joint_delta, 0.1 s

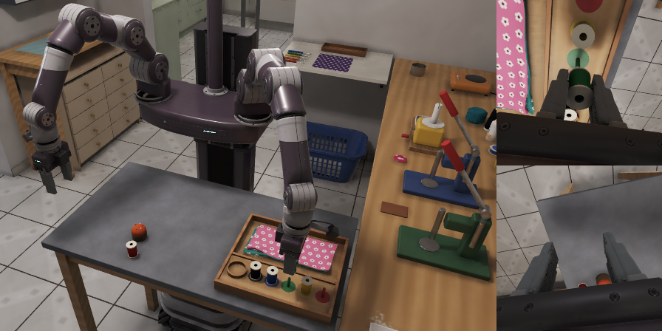R joints 12 32 23 90 1 35 -102, 470 -272 1024, -1 1 -100, -100 0 1, 60. L joints 32 47 26 66 0 41 -122, 471 444 969, 0 0 -100, 100 0 0, 29. Torso joints 830. Base. Camera 1215 573 1783, -78 -27 -57, -35 94 3

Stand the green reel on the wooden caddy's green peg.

R500501499498500501501500 L500512503494500491500495
